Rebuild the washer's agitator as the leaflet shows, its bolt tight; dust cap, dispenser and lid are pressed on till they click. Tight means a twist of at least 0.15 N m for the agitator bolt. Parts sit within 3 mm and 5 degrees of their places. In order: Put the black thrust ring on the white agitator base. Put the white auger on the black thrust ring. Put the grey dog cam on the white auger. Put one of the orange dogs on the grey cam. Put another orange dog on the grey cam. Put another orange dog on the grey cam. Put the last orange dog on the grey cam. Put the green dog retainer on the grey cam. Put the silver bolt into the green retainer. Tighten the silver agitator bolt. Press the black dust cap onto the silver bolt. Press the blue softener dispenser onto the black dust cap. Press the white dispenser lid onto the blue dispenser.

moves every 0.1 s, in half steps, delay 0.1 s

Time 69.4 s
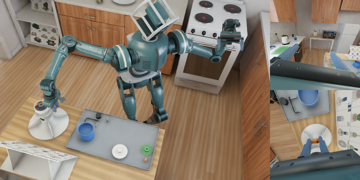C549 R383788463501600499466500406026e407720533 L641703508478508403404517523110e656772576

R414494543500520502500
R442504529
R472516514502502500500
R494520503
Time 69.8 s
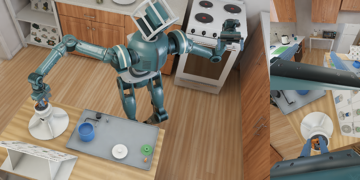C549 R370789469501600499458500409026e407721534 L641703508478508403404517523110e656772576

hold
hold
hold
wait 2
R500504500500498502500
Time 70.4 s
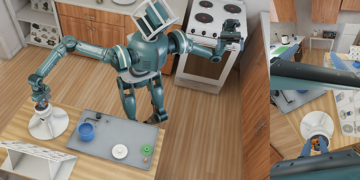C549 R370791469501600500457500409026e407722533 L641703508478508403404517523110e656772576

R500508502
R500510502500498500500
R500508500
R500508500
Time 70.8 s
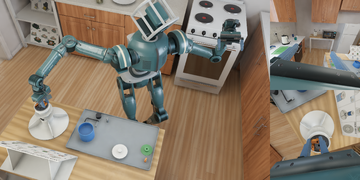C549 R370792469500600500459500409026e406722533 L641703508478508403404517523110e656772576

R502510500
R502512500
R500512500
R500512500
